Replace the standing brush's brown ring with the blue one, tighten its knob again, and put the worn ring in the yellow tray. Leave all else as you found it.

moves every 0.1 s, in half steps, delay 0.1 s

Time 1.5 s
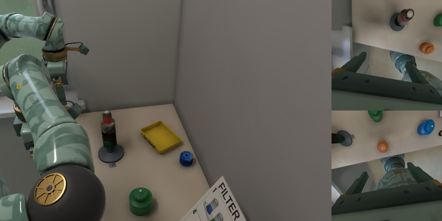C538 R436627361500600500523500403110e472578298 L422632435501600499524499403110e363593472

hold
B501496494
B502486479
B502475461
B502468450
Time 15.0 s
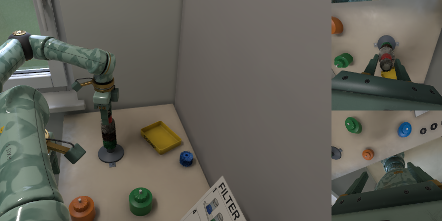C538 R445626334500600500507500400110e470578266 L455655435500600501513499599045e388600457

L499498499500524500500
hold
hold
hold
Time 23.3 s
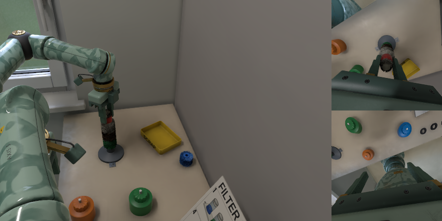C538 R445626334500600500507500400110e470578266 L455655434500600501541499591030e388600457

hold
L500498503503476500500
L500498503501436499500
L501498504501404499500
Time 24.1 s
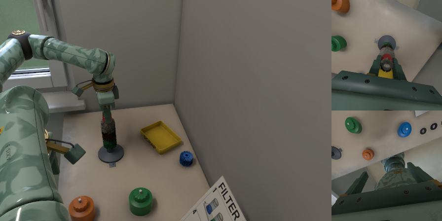C538 R445626334500600500507500400110e470578266 L455655434500600501457499590030e388600457

L501498504500392500500
L501498504500390500500
L500498506500392500500
L500498506500392500500
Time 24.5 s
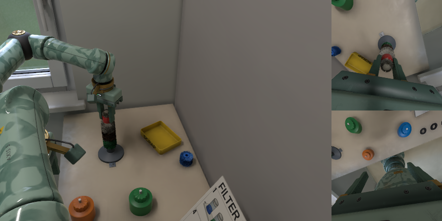C538 R445626334500600500507500400110e470578266 L455655434500600501406500535030e388600457

L500498506500392500500
L500498506500392500500
L500498506500392500500
L500498506500390500500
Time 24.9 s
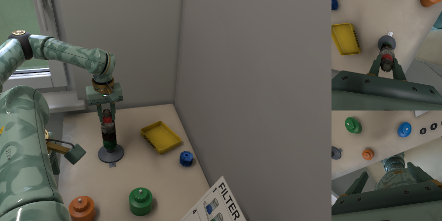C538 R445626334500600500507500400110e470578266 L456655434500600501408501460030e388600457

L500498506500392500500
L500498506500390500500
L498498504500390500500
L498498504500392500500
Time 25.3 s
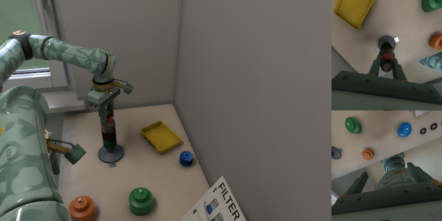C538 R445626334500600500507500400110e470578266 L456655434500600502463502407030e388600457

L498498504500392500500
L498498504500392500500
L498498504500390500500
L498498504500390500500
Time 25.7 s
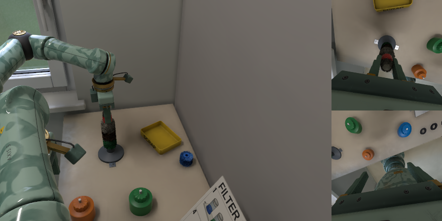C538 R445626334500600500507500400110e470578266 L456654434500600502538502407030e388600457

L498498504500392500500
L500498503499392499500
L500498503499392499500
L500498503500414500500
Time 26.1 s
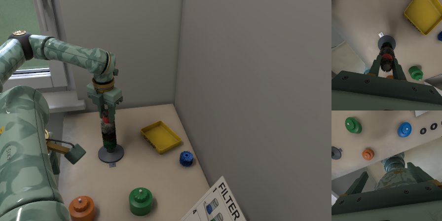C538 R445626334500600500507500400110e470578266 L456654434500600502592501460030e388600457

L500498503500456500500
L500498503501486499500
hold
hold
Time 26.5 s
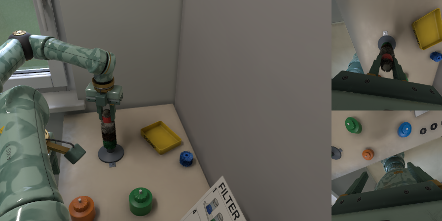C538 R445626334500600500507500400110e470578266 L456654434500600502599501488030e388600457

L500498503500500500515
hold
hold
hold
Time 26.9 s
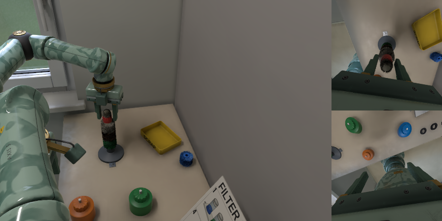C538 R445626334500600500507500400110e470578266 L456654435499600501599501488045e388600457

L499498499501522499500
L499498499501562499500
L500500500500594500500
L500500500500606500500
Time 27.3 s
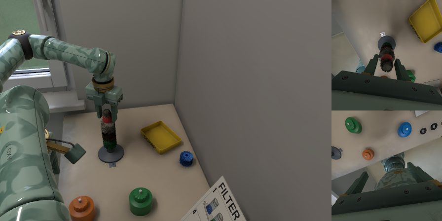C538 R445626334500600500507500400110e470578266 L456654435500600502592501460045e388600457

L500500500500606500500
L499498499500608500500
L497498500500608500500
L499500501500608500500
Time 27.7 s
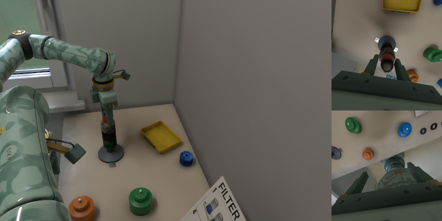C538 R445626334500600500507500400110e470578266 L456654435500600501537501407045e388600457

L500500500500606500500
L500498500500606500500
L499498499501606499500
L499500499501608499500
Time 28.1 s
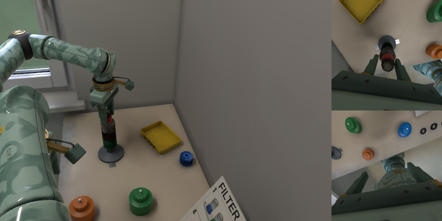C538 R445626334500600500507500400110e470578266 L456654435500600501463501407045e388600457

L499500499501608501500
L500498500501604501500
L500498500500606500500
L500500500500606500500
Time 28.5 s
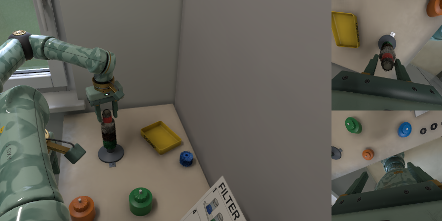C538 R445626334500600500507500400110e470578266 L456654435500600502408501460045e388600457

L499500499500606500500
L499498499500606500500
L500498500500606500500
L500498500501606499500
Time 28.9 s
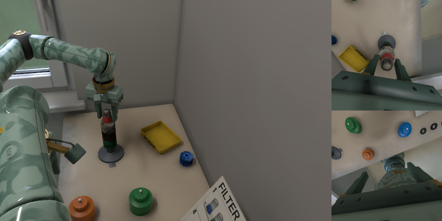C538 R445626334500600500507500400110e470578266 L456654435500600502406499535045e388600457

L500500500500608500500
L499500499500608500500
L499500499500608500500
L499498499500606500500
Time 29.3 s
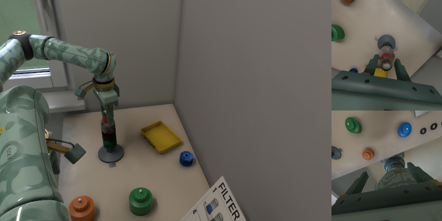C538 R445626334500600500507500400110e470578266 L456654435500600502458498591045e388600457

L500498500500606500500
L500500500500604500500
L500500500500584500500
L499498499500542500500
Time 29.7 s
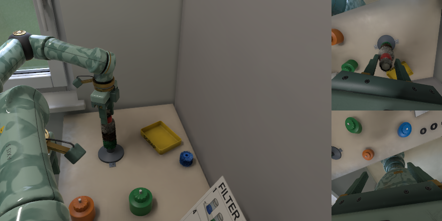C538 R445626334500600500507500400110e470578266 L456654435500600502524498597045e388600457

hold
hold
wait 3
L499498501
hold
